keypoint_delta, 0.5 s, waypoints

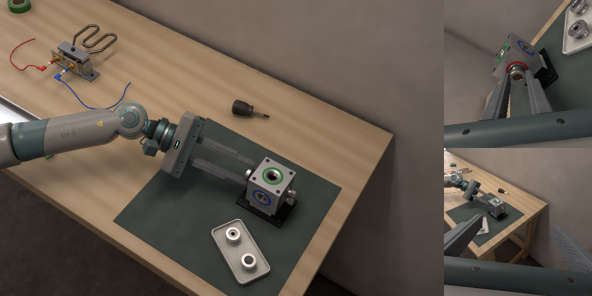R 314 571 186, -12 43 89, 99 6 10, 128. L 92 841 603, 93 25 -28, -37 74 -57, 29. Camera 906, 4 78 62, 100 -5 0

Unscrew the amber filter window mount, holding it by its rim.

R501501499 L524489537459484436444567413
